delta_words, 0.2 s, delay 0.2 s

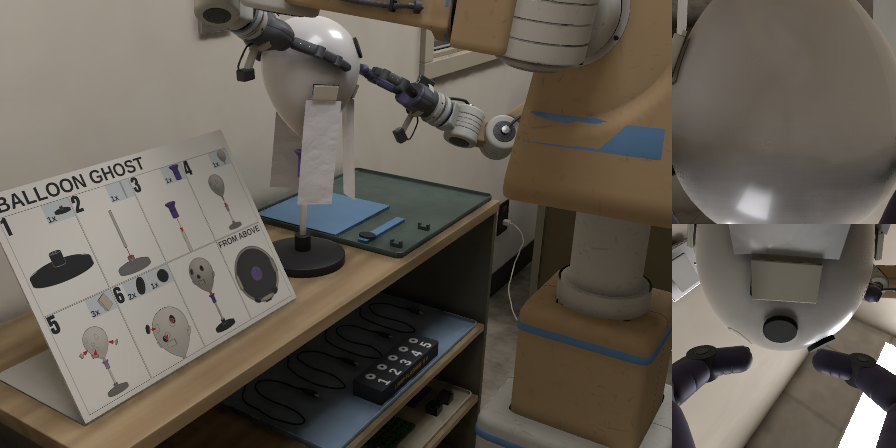R 55 219 1347, -81 -51 -28, 37 -8 -93, 39, tips 0 -29 130, 0 27 131. L -55 201 1289, 48 51 71, -82 0 57, 126, tips 0 90 135, 0 -87 137. Base. Camera 560, 0 36 93, 100 0 0

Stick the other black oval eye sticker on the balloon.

R right 16 down 5 away 17 tipnear 2 cw 5 tipright 17 close 3t500502500i500500500 L right 1 away 1 tipaway 0t500496502i500504502 B500500500
